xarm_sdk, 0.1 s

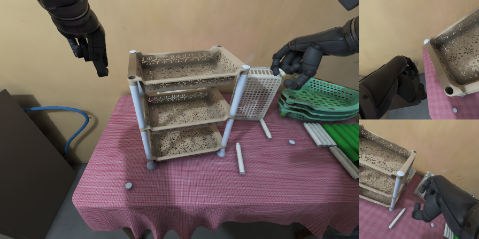R 525 -245 326, 6 26 -96, 99 14 9, 17, tips 17 25 107, 17 70 107, 6 43 74, -9 40 66, -21 39 60. L 528 176 350, -1 0 -100, -95 -32 1, 17, tips 17 -24 107, 17 -70 107, 6 -44 74, -10 -40 66, -21 -39 60. Base. Head 0 31. Camera 171 -1 514, 75 0 -66, 0 -100 0
right.set_servo_cartesian([524.5, -245.2, 326.4, 174.4, -14.3, 99.3])
right.set_gripper_position(148)
right.move_thumb(16.8, 24.7, 106.8)
right.move_index(16.9, 69.7, 107.5)
right.move_middle(6.2, 43.1, 74.0)
right.move_ring(-9.5, 40.3, 65.9)
right.move_little(-20.9, 39.0, 59.5)
left.set_servo_cartesian([527.6, 176.4, 350.1, 179.4, 0.5, -71.6])
left.set_gripper_position(155)
left.move_thumb(17.1, -24.2, 106.6)
left.move_index(16.9, -69.8, 107.5)
left.move_middle(6.2, -43.5, 74.2)
left.move_ring(-9.6, -40.2, 66.2)
left.move_little(-21.0, -39.2, 59.5)
base.move(0.0, 0.0, 0.0)
head.move(0.0, 31.5)

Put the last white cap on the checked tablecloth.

right.set_servo_cartesian([536.6, -219.8, 350.9, 175.2, -10.4, 100.6])
right.set_gripper_position(149)
right.move_index(16.9, 69.7, 107.9)
right.move_middle(6.2, 43.1, 74.1)
right.move_ring(-9.5, 40.4, 65.9)
right.move_little(-20.7, 38.9, 59.5)
left.set_servo_cartesian([569.0, 165.0, 371.9, 179.8, 0.4, -75.1])
left.set_gripper_position(159)
left.move_thumb(16.9, -23.4, 107.1)
left.move_index(16.7, -69.8, 107.4)
left.move_middle(6.2, -43.5, 74.3)
left.move_ring(-9.6, -40.2, 66.3)
left.move_little(-20.8, -39.3, 59.6)
base.move(-0.1, 0.1, 0.0)
